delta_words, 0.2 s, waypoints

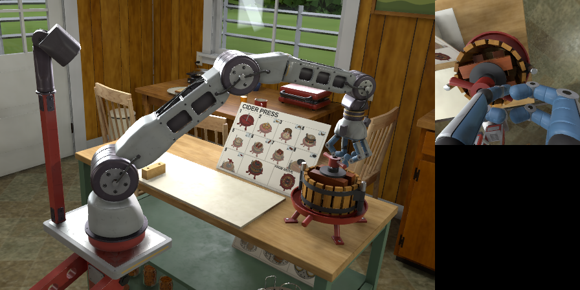R 426 529 1261, 1 100 1, 64 0 -77, 0, tips 1 1 147, 18 12 109, -18 11 108, -18 -11 108. Base. Camera 759, 2 36 93, 100 -4 0

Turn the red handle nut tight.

R left 29t500499500i500500500m500500500r500500500 B500499500
